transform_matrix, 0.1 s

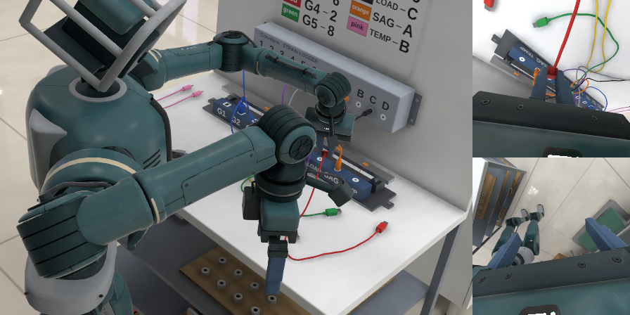R 312 -366 411, 0 0 -100, 0 -100 0, 110. L 531 270 176, 12 29 -95, -96 29 -3, 15. Base. Camera 171 -1109 1090, 9 82 -56, 100 -5 8
right matrix: 1.000 0.001 0.000 0.312 0.001 -1.000 0.001 -0.366 0.000 -0.001 -1.000 0.411; gripper: 0.110
left matrix: -0.271 -0.956 0.115 0.531 -0.912 0.293 0.285 0.270 -0.306 -0.028 -0.951 0.176; gripper: 0.015
base: 0.000 0.000 0.000

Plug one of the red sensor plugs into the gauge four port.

right matrix: 1.000 0.001 0.000 0.312 0.001 -1.000 0.000 -0.366 0.000 0.000 -1.000 0.412
left matrix: -0.114 -0.993 0.037 0.502 -0.985 0.118 0.123 0.302 -0.126 -0.023 -0.992 0.184; gripper: 0.000
